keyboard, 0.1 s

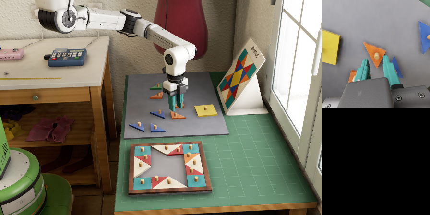R 39 854 1459, 0 100 1, -79 0 -61, 29. Base. Camera 1652, -1 51 86, 100 3 0

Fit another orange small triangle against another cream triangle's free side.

> a1 f4
